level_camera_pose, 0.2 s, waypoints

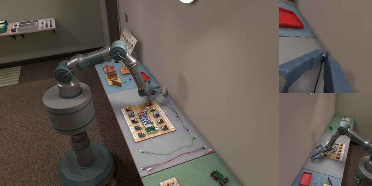R 129 1010 1477, 46 40 79, 89 -24 -40, 9. Base. Camera 1063, -2 58 81, 100 3 0
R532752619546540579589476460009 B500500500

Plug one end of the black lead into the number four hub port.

R529745619542540581589466470007
